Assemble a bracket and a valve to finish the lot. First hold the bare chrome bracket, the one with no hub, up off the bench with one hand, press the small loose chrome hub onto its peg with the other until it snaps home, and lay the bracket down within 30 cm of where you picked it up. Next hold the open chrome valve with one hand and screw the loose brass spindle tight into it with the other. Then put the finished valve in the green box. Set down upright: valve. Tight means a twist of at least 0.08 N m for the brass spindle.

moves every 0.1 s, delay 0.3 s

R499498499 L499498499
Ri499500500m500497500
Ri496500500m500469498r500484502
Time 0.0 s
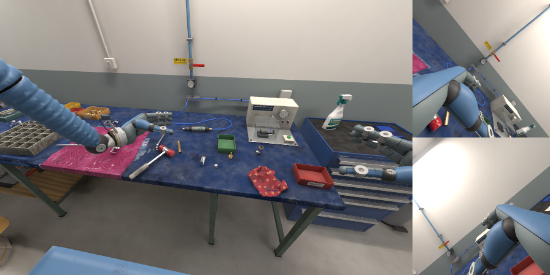C536 R621581342429514569563468571154t526483696i537667699m507668700r478668694e655486255 L450599415597514520522494403154t526517696i537333699m507332700r478331694e370499323

Ri493500499m501431477r500434490
Ri492500499m503416440r502407454
Ri494501499m503441434r504424417
Rm502476455r504467429
Ri499500500
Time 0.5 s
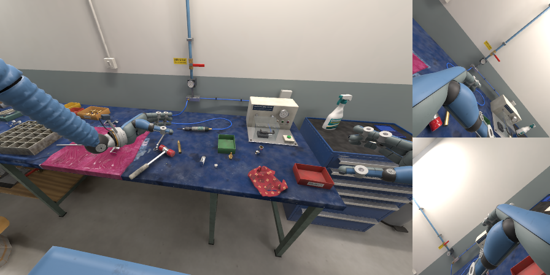C536 R621581342429514569563468571130t526483696i531666698m508610685r478618690e655486255 L450599415597515520521493403154t526517696i537333699m507332700r478331694e370499323

Rm501499490r500500490
Rt500501500i500499500m501500493 L500499499t500499500i500501500m500501500r500501500
R498499499t500509502i500491503 Lt500491502i500509501m500509500r500509500
R495500501500499499500t500514502i500486502 L499499499501501501500t500488501i500513501m500512500r500512500
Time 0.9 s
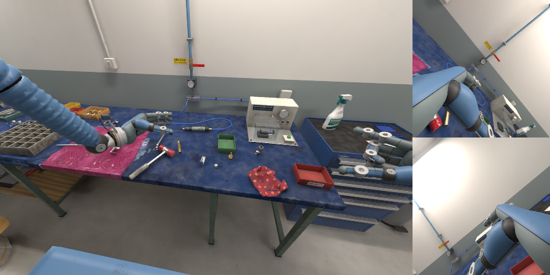C536 R621581342429514569563468571110t526482696i527668697m510570626r482564608e655486255 L450599415597515520521493403154t526517696i537333699m507332700r478331694e370499323

R489502504499499499500t500513501i499483501 L499499499502502503500t500485501i500513500m500512500r500512500
R482504507498498498500t500508500i499489499 L498500499502504505500t500488500i500512500m500512500r500512500
R474507511496497497500i500489500 L498500500503506507500t500488500i500512500m500512500r500512500
R467509514495497496500i500487500 L497501500504507508500t500488500i500513500m500512500r500512500
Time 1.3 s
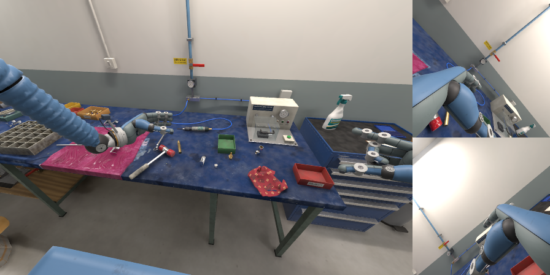C536 R620582342429514569562468571094t527492698i527654700m511570620r481564607e655486256 L450599415597515520521494402137t527506698i537345700m507343700r478342694e370499323

R462511518494496495500t500504498i500487500 L497501500505508510500t500488500i500512500m500512500r500512500
R459512519494496495500t500511500i500488500 L497501500506509511500t500489500i500512500m500512500r500512500
R458513520493496495500t500512500i500487500 L497501500506510512500t500490500i500512500m500512500r500512500
R457513519493495495500t500512500i500488500 L497501500506510512500t500491500i500512500m500512500r500512500
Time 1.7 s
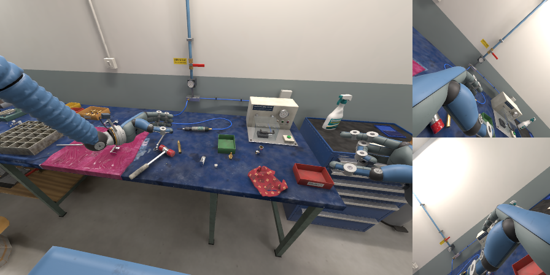C536 R612585346427518566559469574079t527499698i526637700m511570620r481564607e652486261 L449600415597521515515498401105t527490698i537362700m507358700r478358694e373498324

R457513520493495494500t500511500i500488500 L497501500506510512500t500491500i500512500m500512500r500512500
R457513520493495494500t500511500i501488500 L498501499506510512500t500491500i500512500m500512500r500512500
R457513520493496494500t500511500i501489500 L498501499506510512500t500491500i500512500m500512500r500512500
R457514520493496494500t500511500i501489500 L499501499506509512500t500491500i500512500m500512500r500512500
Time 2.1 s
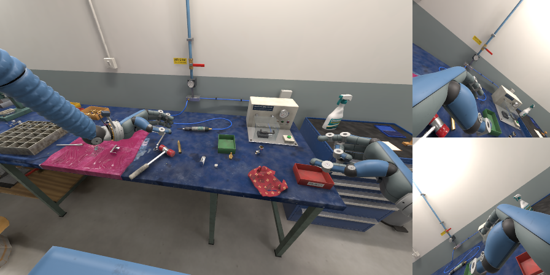C536 R599589352425526561554471579056t527513698i526622700m511570620r481564607e646485269 L449602415594533506504506400076t527478698i537377700m507374700r478374694e377495325

R457514520493496494500t500511500i501489500e466496533 L499501500506509511500t500490500i500512500m500512500r500512500
R457513520494496494500t500512500i501490500e463495534 L499501500506509512500t500490500i500506500m500512500r500512500
R457513520493496494500t500513500i500496500 L499501500506510512500t500489500i500505500m500505500r500505500
R457513520494496494500t500513500i500497500 L500501499506510512500t500489500i500504500m500505500r500505500
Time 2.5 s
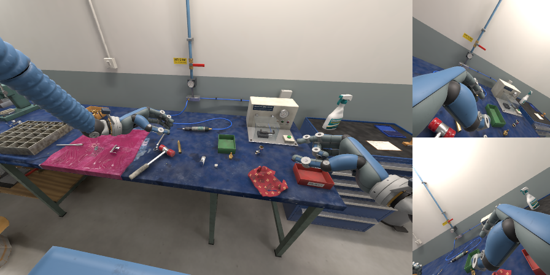C537 R586595359424534555548474584035t527528698i528608700m511570620r481564607e638483278 L448603414590544498492512401049t527466698i537393700m507390700r478389694e381493326

R457513520493495495500t500512500 L500501499506510512500t500497499i500504499m500502499
R458514520494495495500t500502499i501496499 L500502498506510512500t501488497i500509498m500507499
R458513521494496495500t501511497i502486497m500500496r500501496 L500501499506510512500t500497500i500501500m500501500
R458513521494496494500t500501500i500499500m499500500r500501500e455497526 L500501499506510511500t500489498i500504499m500502499
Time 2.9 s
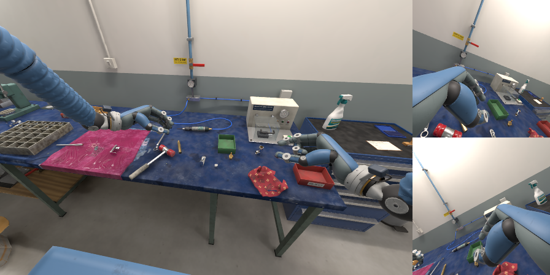C537 R573600365423542549543477587016t527543698i529600700m511570620r481564607e627482286 L447605414583556492480516403027t527453698i537401700m507399700r478399694e387491327

R457513521494496494500t501510498i501494498m500500498r500500498e453496525 L500501499506510512500t499502501i500496501m500498500
R457513521494496494500t499498502i499508502m500500502r500499502 L500501498506510512500
R457513520494496494500t500501500i500499500m500501500r500499500 L501501498506510512500m500499501
R458513520494496494500t500508498i501493498m500500496r500501496 L501501498506510512500t500502501
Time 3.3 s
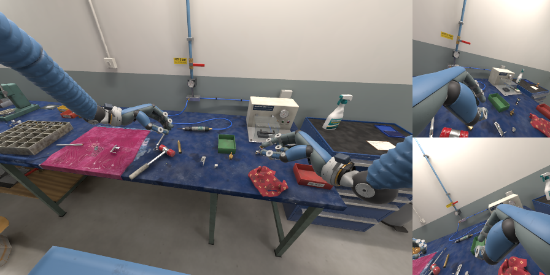C537 R561604371423548542538481591003t527551696i530591698m511570618r481565605e619481292 L447607414575565488469519407017t527447697i537405699m507402699r478400694e391489328

R458513521494496494500t499499501i499504501m500500501r500500501 L502501498506510512500
R458513521494496494500t499497501e454501518 L501502498506510512500
R457513521494496494500e454503517 L501501499506510512500
R458513521494496494500e454504516 L501502499506510512500
